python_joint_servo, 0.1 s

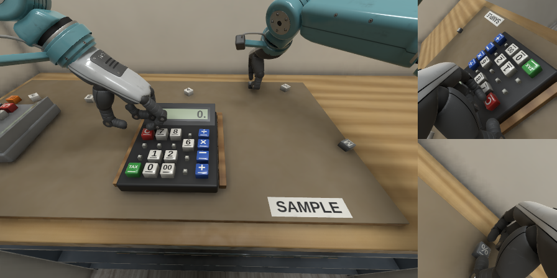R joints 129 8 -102 61 84 -63 47, 738 -24 881, 0 0 -100, 98 18 0, 15, tips 17 26 107, 17 68 107, 7 44 74. L joints 140 64 -95 121 123 -71 -20, 456 194 914, -2 8 -100, -21 97 8, 20, tips 17 -23 106, 16 -72 109, 7 -43 74. Torso joints 84. Base. Head 11 47. Camera 258 16 1131, 67 13 -73, 19 -98 0
right.servo_j([2.256, 0.145, -1.788, 1.061, 1.470, -1.101, 0.815])
right.gripper.move(0.015)
right.move_thumb(0.017, 0.026, 0.107)
right.move_index(0.017, 0.068, 0.107)
right.move_middle(0.007, 0.044, 0.074)
left.servo_j([2.446, 1.124, -1.654, 2.116, 2.140, -1.237, -0.352])
left.gripper.move(0.020)
left.move_thumb(0.017, -0.023, 0.106)
left.move_index(0.016, -0.072, 0.109)
left.move_middle(0.007, -0.043, 0.074)
torso.move(0.084)
base.move(0.000, 0.000, 0.000)
head.move(0.194, 0.818)

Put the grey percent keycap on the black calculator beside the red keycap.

right.servo_j([2.248, 0.147, -1.794, 1.069, 1.461, -1.091, 0.826])
right.gripper.move(0.012)
right.move_thumb(0.017, 0.027, 0.107)
right.move_index(0.017, 0.063, 0.108)
right.move_middle(0.007, 0.044, 0.073)
left.servo_j([2.490, 1.116, -1.671, 2.041, 2.184, -1.287, -0.406])
left.gripper.move(0.022)
left.move_thumb(0.016, -0.022, 0.106)
left.move_index(0.016, -0.074, 0.109)
